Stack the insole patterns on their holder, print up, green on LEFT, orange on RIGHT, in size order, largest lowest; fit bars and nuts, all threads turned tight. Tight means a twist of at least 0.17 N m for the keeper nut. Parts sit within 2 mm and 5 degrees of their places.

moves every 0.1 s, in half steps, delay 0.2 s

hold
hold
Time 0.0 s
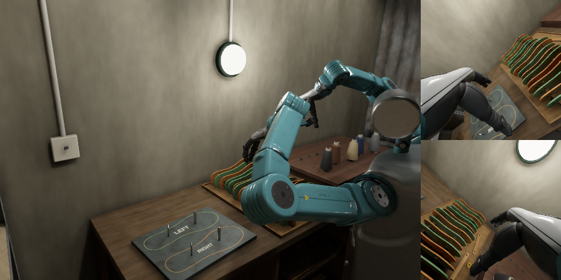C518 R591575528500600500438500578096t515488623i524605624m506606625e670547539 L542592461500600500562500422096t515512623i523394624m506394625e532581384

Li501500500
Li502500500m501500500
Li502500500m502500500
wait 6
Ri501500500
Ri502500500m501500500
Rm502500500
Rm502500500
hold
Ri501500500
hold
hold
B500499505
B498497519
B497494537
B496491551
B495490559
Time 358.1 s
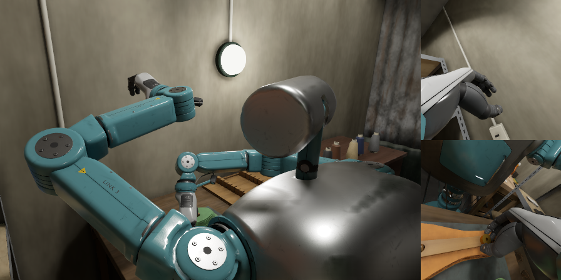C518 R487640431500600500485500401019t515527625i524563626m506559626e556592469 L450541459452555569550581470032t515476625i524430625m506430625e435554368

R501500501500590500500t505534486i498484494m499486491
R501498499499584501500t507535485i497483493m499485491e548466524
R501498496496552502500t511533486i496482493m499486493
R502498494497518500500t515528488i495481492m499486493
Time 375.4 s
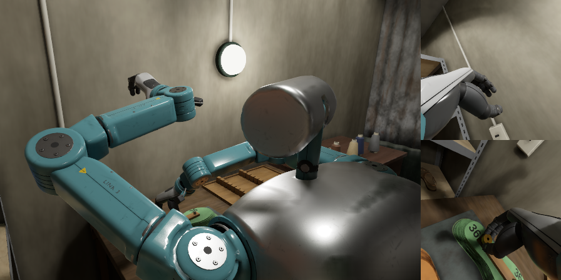C518 R467640455500600500416500555015t512531623i524561625m507561625e555581469 L450541459452555569550581470032t515476625i524430625m506430625e436554368

Rt511525491m498485493
hold
hold
Rt506513496i499494498m500493497
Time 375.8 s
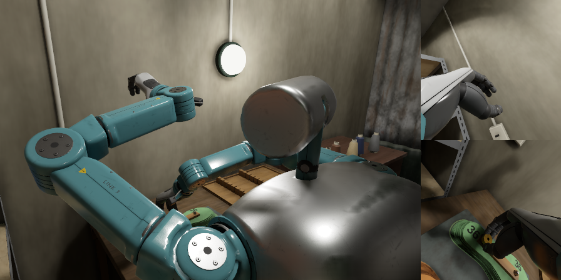C518 R467640455500600500425500566015t511531623i524561625m506562625e553581468 L450541459452555569550581470032t515476625i524430625m506430625e436554368

Rt499499500i500499500m501504501
Rt499498500i499500500m501505501
Rt499498500i499501500m501504501
Rt500498500i499501500m501503501
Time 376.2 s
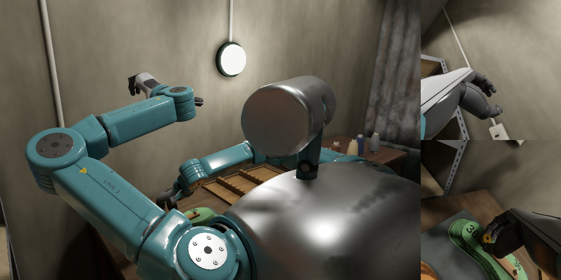C518 R467640455500600501425500567017t511530623i525562625m506561625e553581468 L450541459452555569550581470032t515476625i524430625m506430625e436554368

Rt501498500i500502500m501503500
Rt502492501i500509500m500510500
R500500500t503493501i500509500
Rt503495501m499506500
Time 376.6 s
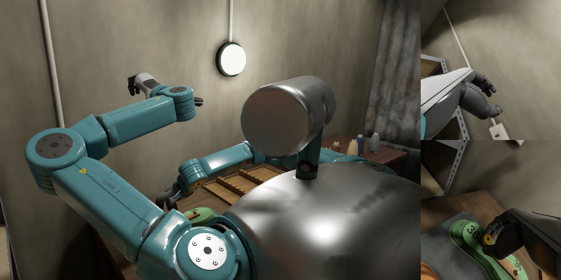C518 R467640455500600500425500567023t511527623i524564625m507566626e552581468 L450541459452555569550581470032t515476625i524430625m506430625e436554368

Rt503498500m500501500
hold
hold
hold
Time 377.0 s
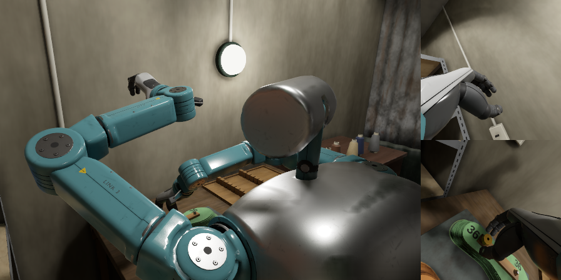C518 R467640455500600500425500567037t515521624i524573625m507573626e552581468 L450541459452555569550581470032t515476625i524430625m506430625e436554368

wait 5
R500496500
R500488500
R503466500
R511438499e512460505
R525418498e523446510
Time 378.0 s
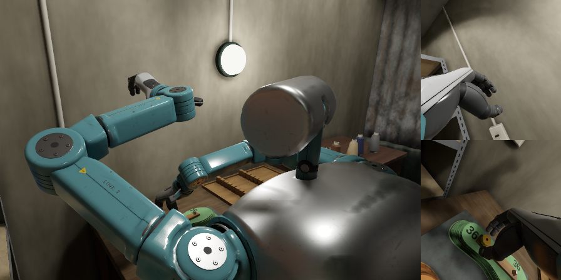C518 R467637455500600501425500567037t515521624i524573625m507573626e553579468 L450541459452555569550581470032t515476625i524430625m506430625e436554368

R546412496499500499500e541444517
R563414495
R571414496
R562428496
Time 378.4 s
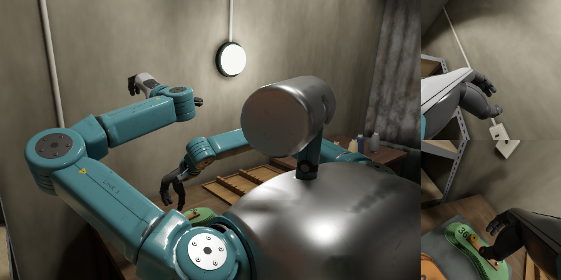C518 R476619454500600500425500567037t515520624i524573625m507573626e561568471 L450541459452555569550581470032t515476625i524430625m506430625e435554368

R545450497
R525472498
hold
hold
